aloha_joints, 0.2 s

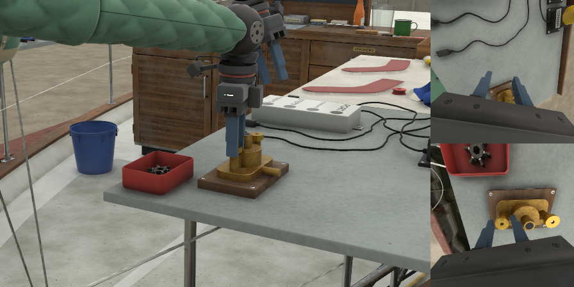R joints 79 35 -94 102 -101 81 -116, 746 -58 80, 0 0 -100, -7 100 0, 36. L joints 76 48 -84 116 -120 81 -54, 751 187 164, 36 -4 -93, 78 -54 32, 44. Torso joints 769. Camera 1072 -1118 424, -31 90 -29, 94 33 2
[1.323, 0.837, -1.465, 2.026, -2.093, 1.415, -0.946, 0.40, 1.377, 0.613, -1.645, 1.780, -1.763, 1.405, -2.021, 0.32, 0.769]

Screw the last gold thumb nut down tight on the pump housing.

[1.323, 0.837, -1.465, 2.026, -2.093, 1.415, -0.946, 0.40, 1.377, 0.614, -1.645, 1.780, -1.763, 1.405, -2.021, 0.17, 0.769]
